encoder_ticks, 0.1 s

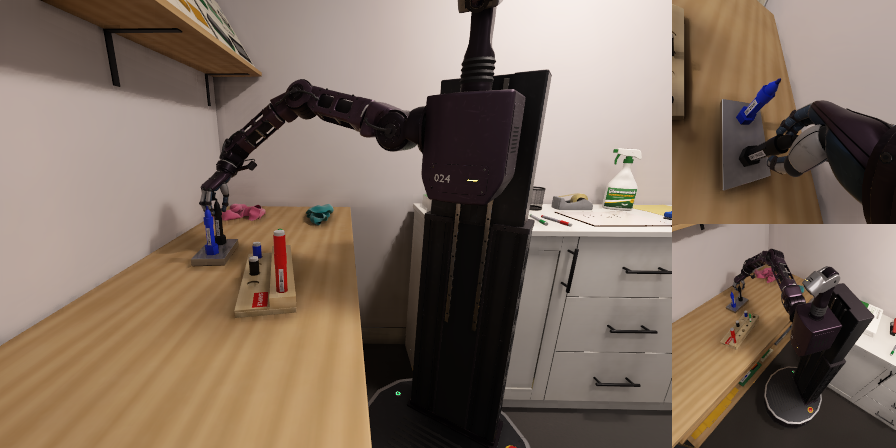R joints -1 111 -65 64 21 44 84, 272 -654 928, 0 -1 -100, 100 0 0, 29, tips 13 19 104, 20 60 105, 5 60 105, -8 34 54, -18 33 49. Torso joints 648. Base. Camera 806 192 1146, -77 -58 -27, -60 80 0
2036,3314,1310,2778,2283,2553,3000,29,13,19,104,20,60,105,5,60,105,-8,34,54,-18,33,49,648,0,0,2048

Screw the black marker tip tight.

1969,3218,1457,2572,2130,2788,2931,25,12,21,104,20,59,105,5,58,105,-8,34,55,-18,33,49,648,0,0,2048
